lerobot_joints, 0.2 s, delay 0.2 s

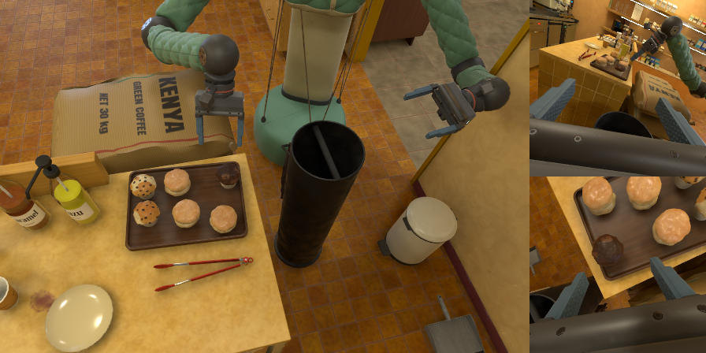R joints 57 28 -43 99 -135 99 32, 895 -134 1013, 43 10 -90, 22 -97 0, 85. L joints 9 41 7 118 -77 54 -34, 710 340 1057, 54 -84 -7, -83 -55 14, 110. Torso joints 659. Camera 1423 85 1744, -52 -10 -85, -25 97 4
{"right_j1.pos": 56.8, "right_j2.pos": 28.0, "right_j3.pos": -42.5, "right_j4.pos": 99.4, "right_j5.pos": -134.7, "right_j6.pos": 99.1, "right_j7.pos": 32.1, "right_grip.pos": 77, "left_j1.pos": 9.2, "left_j2.pos": 41.2, "left_j3.pos": 7.4, "left_j4.pos": 118.3, "left_j5.pos": -77.1, "left_j6.pos": 54.4, "left_j7.pos": -34.3, "left_grip.pos": 100, "t1.pos": 659.0}

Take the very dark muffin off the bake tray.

{"right_j1.pos": 56.6, "right_j2.pos": 26.0, "right_j3.pos": -44.2, "right_j4.pos": 96.6, "right_j5.pos": -136.6, "right_j6.pos": 96.6, "right_j7.pos": 32.1, "right_grip.pos": 77, "left_j1.pos": 9.2, "left_j2.pos": 41.2, "left_j3.pos": 7.4, "left_j4.pos": 118.3, "left_j5.pos": -77.1, "left_j6.pos": 54.4, "left_j7.pos": -34.3, "left_grip.pos": 100, "t1.pos": 659.1}
